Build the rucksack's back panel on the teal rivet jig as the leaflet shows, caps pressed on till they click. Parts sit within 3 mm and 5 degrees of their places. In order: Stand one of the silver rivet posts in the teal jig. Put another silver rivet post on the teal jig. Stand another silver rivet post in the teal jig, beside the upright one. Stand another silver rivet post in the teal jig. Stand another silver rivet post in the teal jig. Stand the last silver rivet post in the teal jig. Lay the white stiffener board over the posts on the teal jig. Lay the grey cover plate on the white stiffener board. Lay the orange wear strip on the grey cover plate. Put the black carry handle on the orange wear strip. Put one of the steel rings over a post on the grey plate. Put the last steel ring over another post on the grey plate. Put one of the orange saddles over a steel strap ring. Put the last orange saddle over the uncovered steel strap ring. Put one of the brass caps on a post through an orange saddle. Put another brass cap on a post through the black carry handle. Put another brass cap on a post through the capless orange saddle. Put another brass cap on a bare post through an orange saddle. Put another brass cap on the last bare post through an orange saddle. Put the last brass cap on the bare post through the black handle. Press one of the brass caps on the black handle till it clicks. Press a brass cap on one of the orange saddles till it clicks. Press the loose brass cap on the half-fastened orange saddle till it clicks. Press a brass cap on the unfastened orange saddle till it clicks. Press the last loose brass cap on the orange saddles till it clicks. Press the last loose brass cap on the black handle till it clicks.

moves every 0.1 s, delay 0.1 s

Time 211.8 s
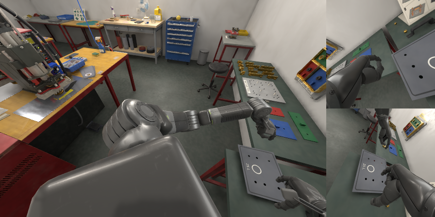C548 R608626254500600500561500580055t515499624i515595626m507544575r490540566l479539559e585602160 L627633317500600500401500514000t533422594i529390621m505460564r490463559l478462554e528602319 E567548

B516467495
B508483497
hold
hold
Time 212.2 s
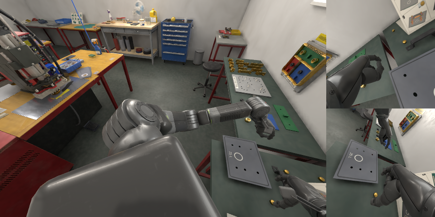C548 R606626256499600501561500580055t515499624i515595626m507544575r490540566l479539559e582603164 L625633319500600501401499514000t533422594i529390621m505460564r490463559l478462554e524603322 E567548

hold
hold
hold
hold
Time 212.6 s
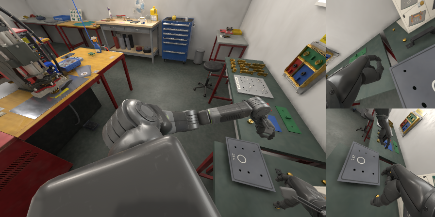C549 R608625255500600500560500580055t515499624i515595626m507544575r490540566l479539559e586603160 L627633317500600500401500514000t533422594i529390621m505460564r490463559l478462554e528602319 E567548

hold
hold
hold
hold
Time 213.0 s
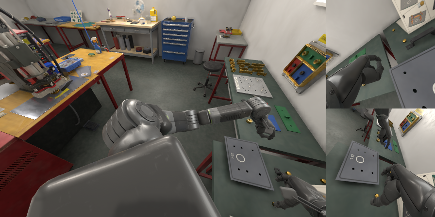C548 R607625255500600500560500580055t515499624i515595626m507544575r490540566l479539559e585603161 L627633318500600500401500514000t533422594i529390621m505460564r490463559l478462554e528603320 E567548

hold
E492501
E473502
E445504
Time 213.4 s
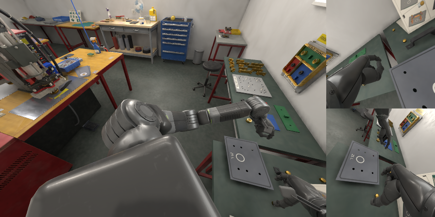C549 R607626256500600500559500581055t515499624i515595626m507544575r490540566l479539559e586603162 L625633320500600500401500512000t533422594i529390621m505460564r490463559l478462554e526602320 E566548

E414507
E385509
E362511
E345512
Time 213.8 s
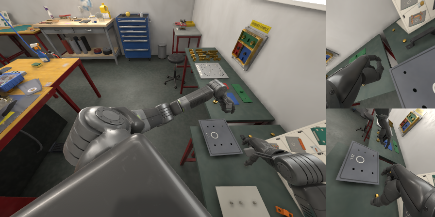C551 R583625301500600500518500598055t515499624i515595626m507544575r490540566l479539559e605602207 L572632366500600500405500468000t533422594i529390621m505460564r490463559l478462554e482602323 E541550

E338512
E338512
E349512
E366511
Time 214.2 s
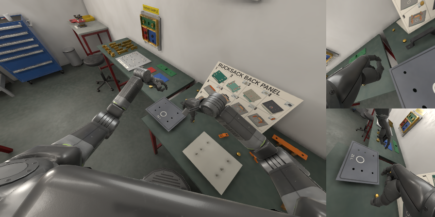C553 R525624336500600500459500591055t515499624i515595626m507544575r490540566l479539559e596601271 L479631383500600500440500420000t533422594i529390621m505460564r490463559l478462554e430600297 E506553

E391509
E421506
hold
hold
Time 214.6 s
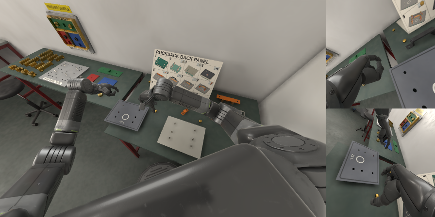C555 R472623336500600500422500562055t515499624i515595626m507544575r490540566l479539559e565600312 L409630357500600500484500401000t533422594i529390621m505460564r490463559l478462554e405600258 E479555

hold
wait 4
Li499500500
Lt499508510i497500501
Lt496531526i493501502m500499503r500499501l500500501
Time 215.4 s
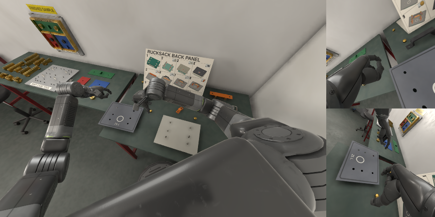C556 R469623336500600500420500561055t515499624i515595626m507544575r490540566l479539559e563600313 L406630355500600500486500401000t533422595i529390621m505460564r490463559l478462554e404600256 E477555

Lt490561531i490503502m501499506r500500502l501500502
Lt487572520i491505502m501498508r500499505l501499503
Lt486561504i493504501m500498507l501500502
Lm500498504l500499504
